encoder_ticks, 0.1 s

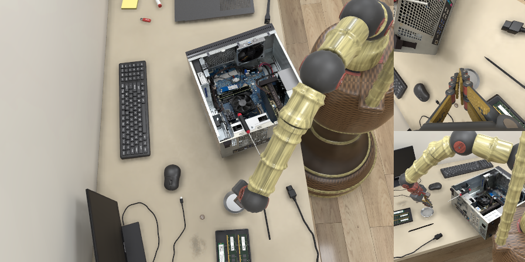R joints -66 42 30 65 -24 57 23, 373 541 103, 22 -33 -92, -81 46 -36, 0. Torso joints 260. Camera 274 943 1541, 19 -38 -90, -97 -21 -12
1296,2521,2394,2792,1778,2701,2313,0,260

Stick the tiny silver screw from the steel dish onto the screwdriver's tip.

1266,2539,2387,2776,1725,2782,2427,0,260
